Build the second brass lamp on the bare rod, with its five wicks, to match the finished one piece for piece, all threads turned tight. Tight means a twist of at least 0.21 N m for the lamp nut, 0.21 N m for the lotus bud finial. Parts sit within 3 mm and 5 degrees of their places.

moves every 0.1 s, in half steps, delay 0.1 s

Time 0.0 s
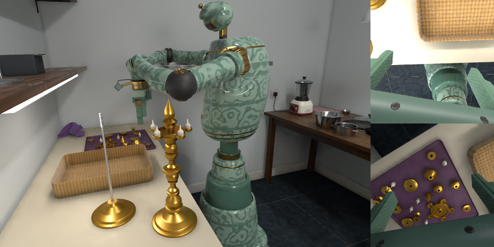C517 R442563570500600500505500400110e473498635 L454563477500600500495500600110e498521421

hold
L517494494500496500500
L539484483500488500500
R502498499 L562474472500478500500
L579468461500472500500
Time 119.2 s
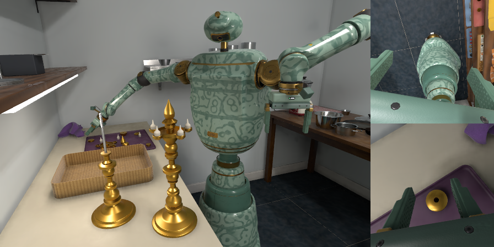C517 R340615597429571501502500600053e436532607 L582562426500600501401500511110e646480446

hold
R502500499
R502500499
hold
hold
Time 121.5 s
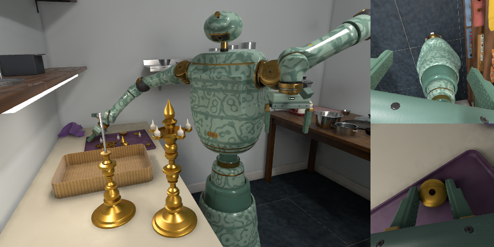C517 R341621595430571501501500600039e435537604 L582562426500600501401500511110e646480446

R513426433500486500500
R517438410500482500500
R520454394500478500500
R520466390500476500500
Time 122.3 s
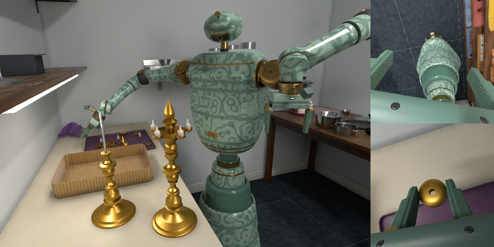C517 R349605554432571481472500596039e435530606 L582562426500600501401500511110e646480446

R534470391500476500500
R537464394498476501500
R540462397498476501500
R543456400500476500500
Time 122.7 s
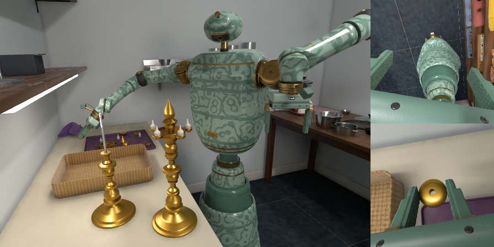C517 R357598532436571469456500590039e433532602 L582562426500600501401500511110e646480446

R547454403500476500500
R549450409500476500500
R552446412500474500500
R555442415500476500500e486490475
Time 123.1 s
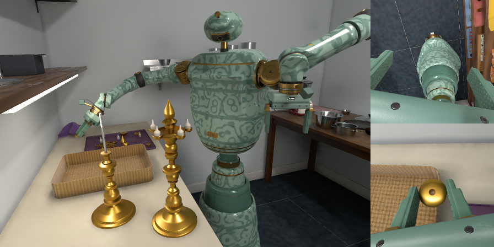C517 R368587510444571457439499579039e431533597 L582562426500600501401500511110e646480446

R556438417498476501500e488494475
R558438420497476499500e488494475
R559440424499478498500e488500468
R560438422500480500500e484500459
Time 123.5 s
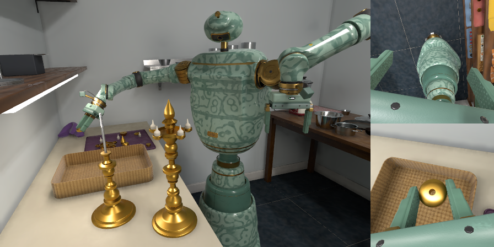C517 R381573492452571448427500568039e428531591 L582562426500600501401500511110e646480446

R559440420500482500500e484498453
R559442420500482500500
R559442420500484500500
R559444420498486501500
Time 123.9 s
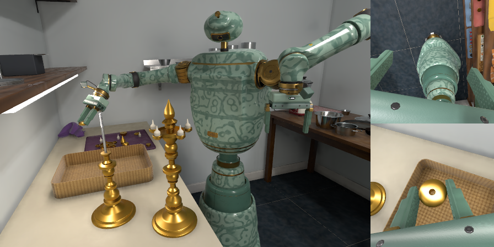C517 R392563477458571444420500559039e424531580 L582562426500600501401500511110e646480445

R559446420498490501500
R559448418500492500500
R561448417500492500500
R559450418500494500500
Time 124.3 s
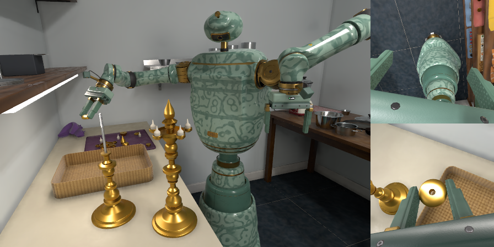C517 R404552460462571441416500554039e422529563 L582562426500600501401500511110e646480445

R558450416498496501500
R558452416
R560454415
R560456415
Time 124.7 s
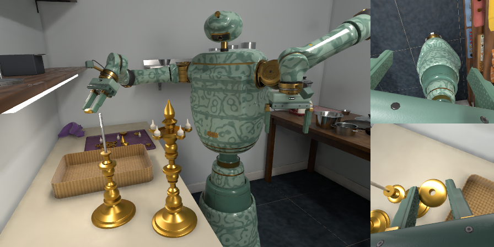C517 R418541439463571440415500552039e425524543 L582562426500600500401500511110e646480445

R560458415
R560460415e540462408
R558466416
R548482430
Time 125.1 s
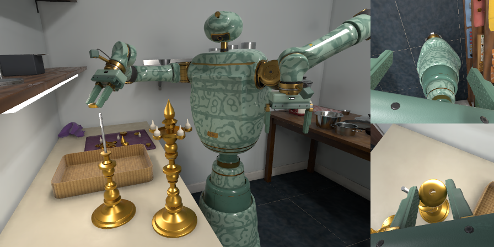C517 R430534421463571440415500552039e433517523 L582562426500600501401500511110e646481446

R537498450
R519504476
hold
hold
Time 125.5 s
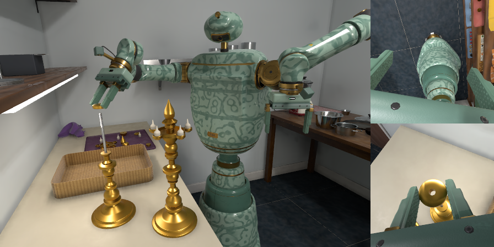C517 R434534416463570440415500552039e438517517 L582562426500600501401500511110e646481446

hold
R500498500
hold
R501502502
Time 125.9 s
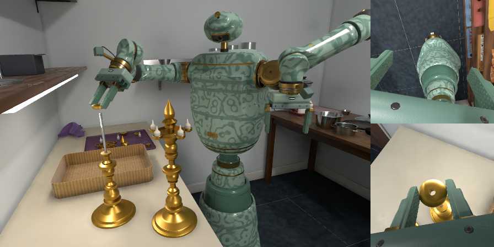C517 R433534416463570440415500552039e438517517 L582562426500600501401500511110e646481446

R501510502
R501514502
R501514502
R501512502
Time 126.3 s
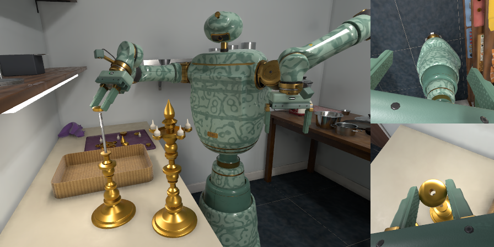C517 R434537416463570439415500552039e437518517 L582562426500600501401500511110e646481446

R501512502
R500508500
hold
hold
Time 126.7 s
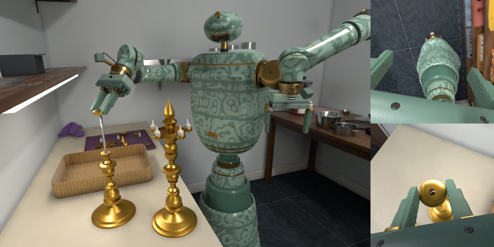C517 R433539416463570440415500552039e437519517 L582562426500600501401500511110e646481446

R501498502
hold
R501512502
R501536502
R501564502
R501582502
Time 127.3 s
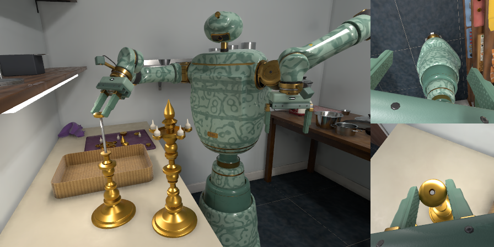C517 R433546416463570440415500552039e437523518 L582562426500600501401500511110e646481446

R501590502499500498500
R501592502
R501578502
R501556502
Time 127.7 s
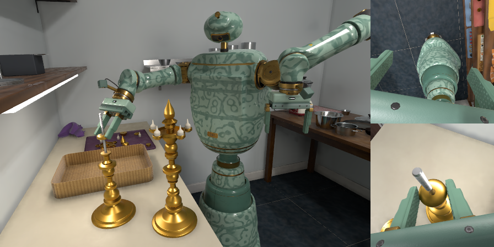C517 R433565416463571440415500552039e437533520 L582562426500600501401500511110e646481446

R503536501
R501524502
R503514501
hold
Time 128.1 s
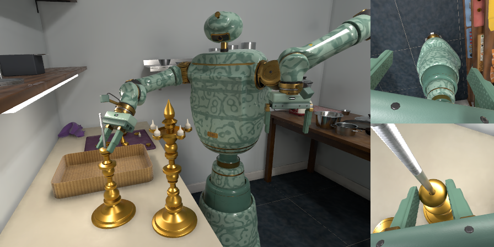C517 R434571416463570439415500552039e437536520 L582562426500600501401500511110e646481446

hold
hold
R500500500500500500500
hold
hold
hold
R500498500
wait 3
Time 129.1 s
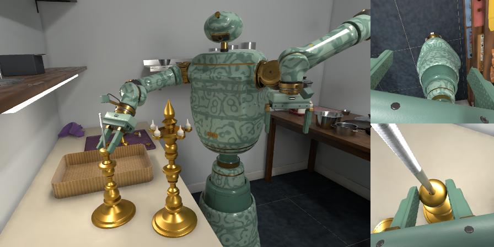C517 R434571416463570439415500552039e437536520 L582562426500600501401500511110e646481446

R501500502500500500513
hold
hold
R500498500
R502496506
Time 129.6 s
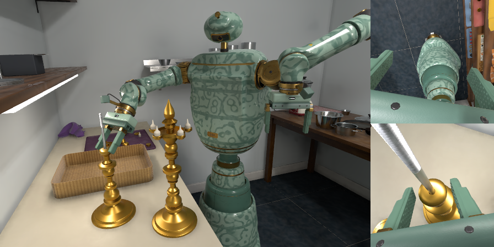C517 R434571416463570439415500552052e437536520 L582562426500600501401500511110e646481446

R513490523502500499500
R524482546
R526474569500502500500
R519474585500504500500
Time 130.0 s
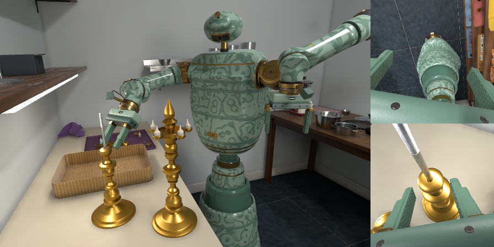C517 R438568425463571440415500553052e433535526 L582562426500600501401500511110e646481446

R499490599500508500500
R480510604502512499500
R463526606502516499500
R455534602502516499500
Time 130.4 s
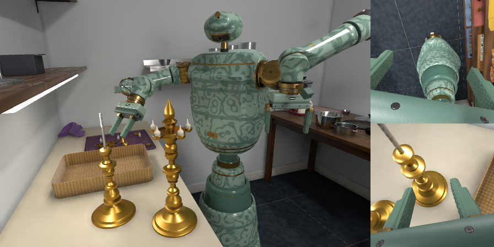C517 R434568446458570443419500559052e426536543 L582562426500600501401500511110e646481446

R454538599502516499500
R454540599502516499500
R455540601500516500500
R457538602500516500500
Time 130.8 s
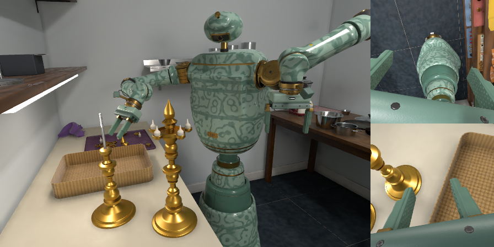C517 R425576467452571448426500568052e424538563 L582562426500600501401500511110e646481446

R462536602502516499500
R464536603502516499500
R469534604500514500500
R471534605500514500500
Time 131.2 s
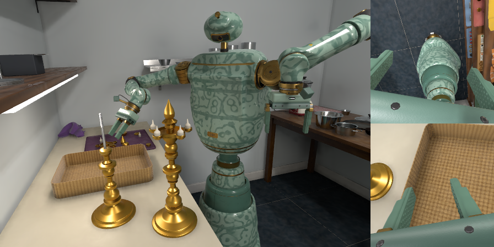C517 R417584489447571453434501575052e426537584 L582562426500600501401500511110e646481446

R474534606502514499500
R474532606502514499500
R477532607501514502500
R478532607500514500500
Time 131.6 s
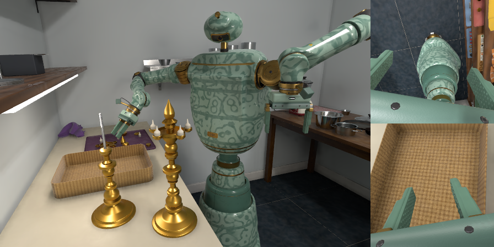C517 R412591512442571459443500582052e433531603 L582562426500600501401500511110e646481446

R483532607500514500500
R483532607500516500500
R485534608502516499500
R486534610502516499500
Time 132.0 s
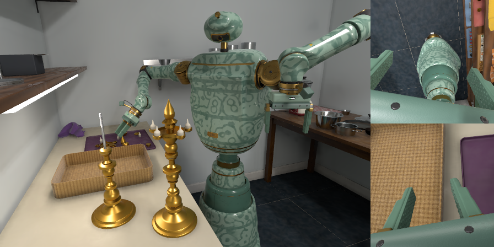C517 R408598535438571466452500588052e441521615 L582562426500600501401500511110e646481446

R488532609500516500500e538462539
R489534607500516500500e535474531
R490540604500516500500
R490546598500516500500
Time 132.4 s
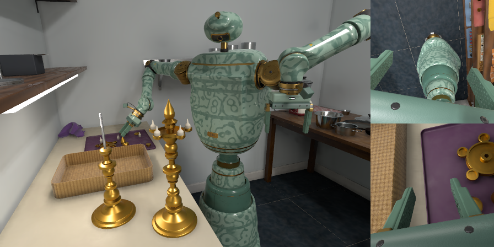C517 R406607560434571474464500593052e449515622 L582562426500600501401500511110e646481446

R494548573502512499500
R496544546502506499500
R500528522
R500508506500502500500
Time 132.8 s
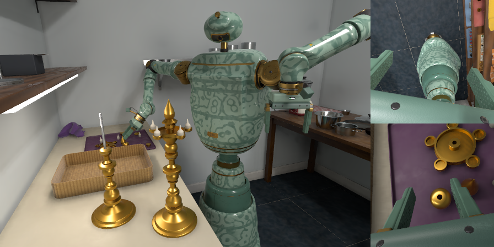C517 R405615569433571477467500594052e448516622 L582562426500600501401500511110e646481446

hold
hold
R498520501
R496540501
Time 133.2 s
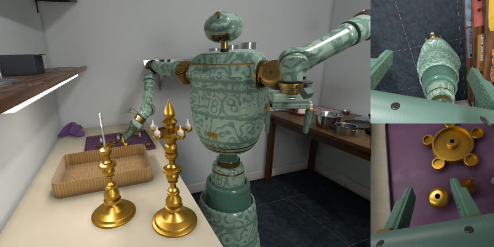C517 R405616569433571477468500595052e447517621 L582562426500600501401500511110e646481446

R496548501
R499544503
R501536502
R503526501
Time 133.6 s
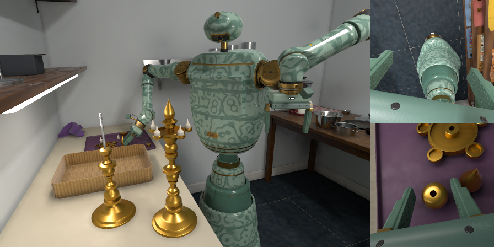C517 R404626569433571477468500595052e443523617 L582562426500600501401500511110e646481446

R502512499
R500502500
hold
R500500500500500500460
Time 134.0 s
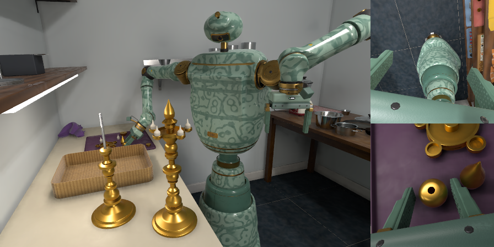C517 R404627569433571477468500595052e442524616 L582562426500600501401500511110e646481446

R500500500500500500460
R500500500500500500461
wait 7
R499472498
R500444489500498500500
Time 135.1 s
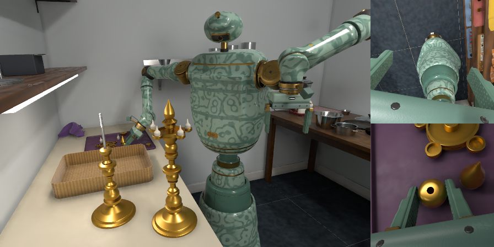C517 R404627569433571477468500595039e443523617 L582562426500600501401500511110e646481446

R502422465501496502500
R506416438501492502500
R507422416500488500500
R508434403498486501500
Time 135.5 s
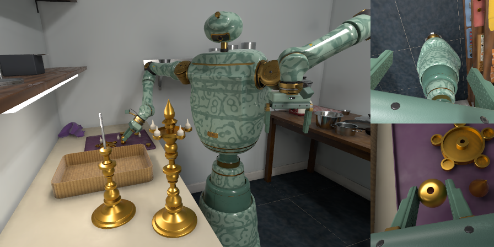C517 R405611560434571475464499593039e447517620 L582562426500600501401500511110e646481446

R508446397498486501500
R508452392498486501500
R509456389498486501500
R512454391500484500500
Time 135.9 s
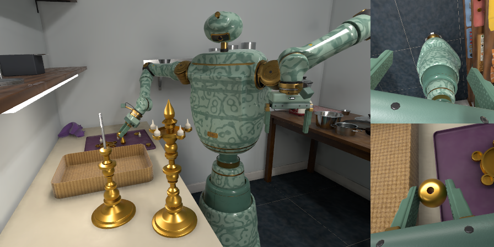C517 R407600538437571468455500589039e441522615 L582562426500600501401500511110e646481446

R515452392500484500500
R515448394499484503500
R517444397498486501500
R517442399498486501500e463518431
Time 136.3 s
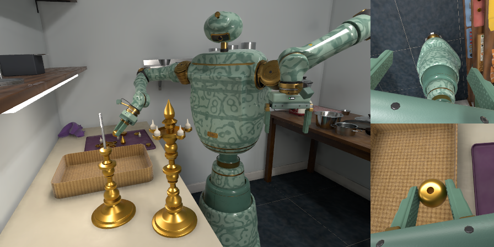C517 R410590515441571461445500584039e433530603 L582562426500600501401500511110e646481446

R518438401498486501500
R519434403499484503500
R520432407500484500500
R523430408500486500500
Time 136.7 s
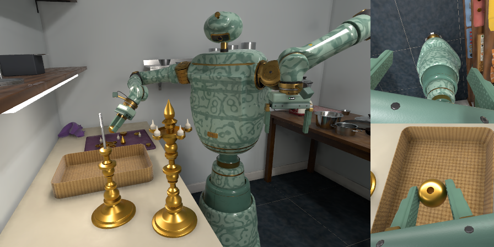C517 R414577494445571455436500577038e426532586 L582562426500600501401500511110e646481446

R524428410498486501500
R524426410498486501500
R524428410498486501500
R525430409498486501500
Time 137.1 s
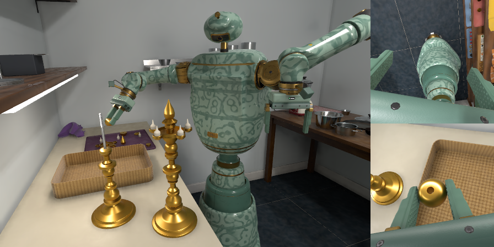C517 R419560472451571449428500569038e422529568 L582562426500600500401500511110e646481446

R527432406498486501500
R527434406498488501500
R526438405500488500500
R525438403500488500500
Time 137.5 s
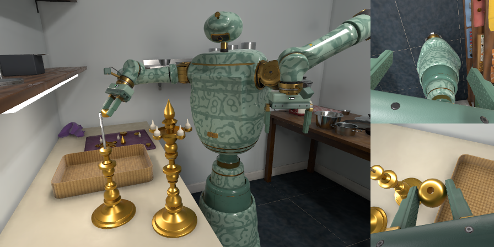C517 R424548454456571445422500563038e424524548 L582562426500600501401500511110e646481446

R527442402498490501500
R527446402496490501500
R527452398498490501500
R526460400498490501500
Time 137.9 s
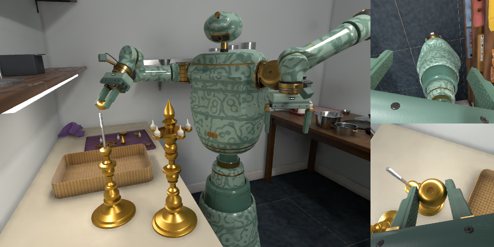C517 R430535430461571442417500556038e431518528 L582562426500600500401500511110e646481446

R522480417498492501500
R516498440496494501500
R508504469
hold
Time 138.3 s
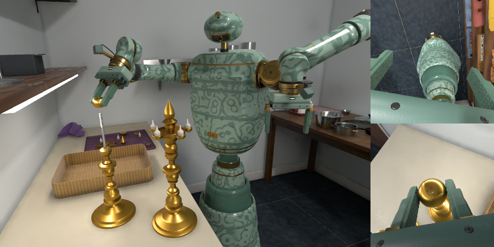C517 R434534416463571440415500552038e438517517 L582563426500600501401500511110e646481446

hold
hold
R499508503
R499516503
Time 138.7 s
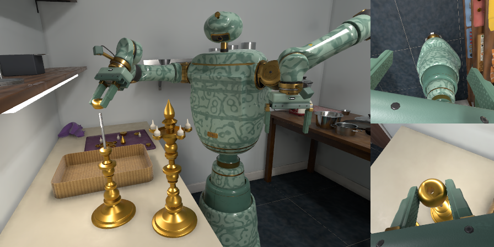C517 R433534416463570439415500552038e438517517 L582562426500600501401500511110e646481446

R499518503
R501514502
R501510502
R501508502
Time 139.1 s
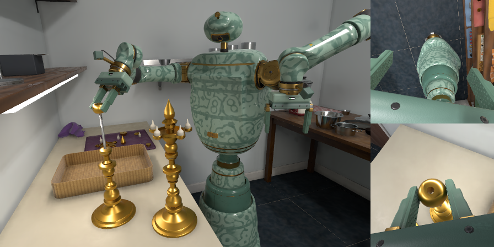C517 R433538416463570439415500552038e437519517 L582562426500600501401500511110e646481446

hold
R501500502
hold
hold
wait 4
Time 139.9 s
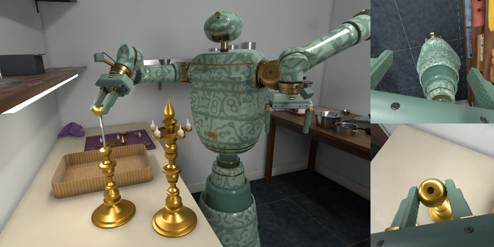C517 R433539416463570439415500552038e437520518 L582562426500600501401500511110e646481446

R501520502
R501544502
R501568502
R501578502
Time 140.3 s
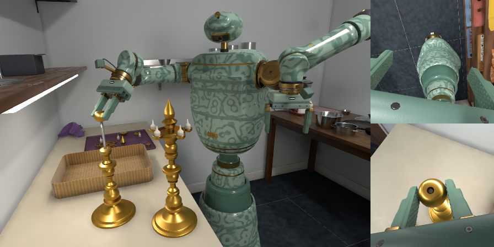C517 R433550416463571439415500552038e437524518 L582562426500600501401500511110e646481446

R501582502
R501576502500500500500
R501556502
R501534502
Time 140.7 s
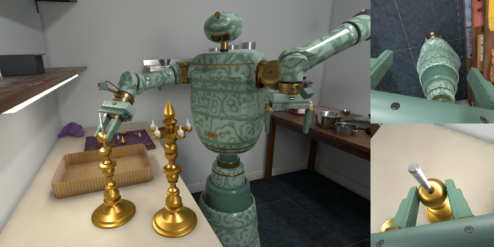C517 R433563416463571439415500552038e437533520 L582562426500600501401500511110e646481446

R501522502
R501518502
hold
R501504502
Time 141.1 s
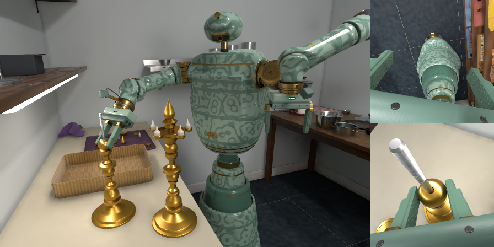C517 R433567416463570439415500552038e437535520 L582562426500600501401500511110e646481446

hold
hold
R500498500500500500500
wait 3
R501500502500500500513
hold
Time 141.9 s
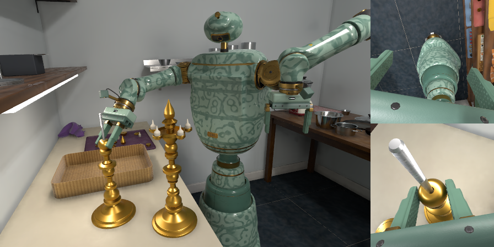C517 R433567416463570439415500552051e437535520 L582562426500600501401500511110e646481446

hold
R508492516
R521484537502500499500
R526476563502502499500
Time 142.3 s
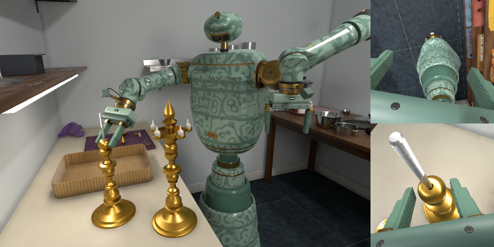C517 R435565420463571439415500552051e435534522 L582563426500600501401500511110e646481446

R520472582500506500509
R503482597500510500500
R483498607502516499500
R467514611502520499500
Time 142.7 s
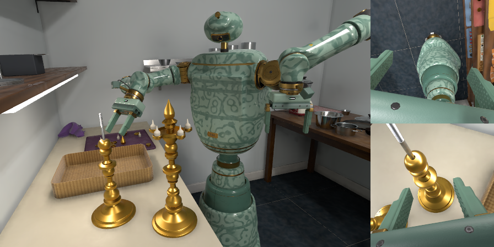C517 R436562439459570442419501558060e428533536 L582562426500600501401500511110e646481446

R460522609502522499500
R453526608502522499500
R450528605503522501500
R450532605503522501500
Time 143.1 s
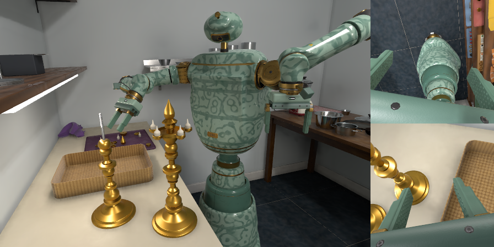C517 R426568464449570450430500571060e423534555 L582562426500600501401500511110e646481446

R450532605502522499500
R452530606502522499500
R453528608500522500500
R455528607500522500500
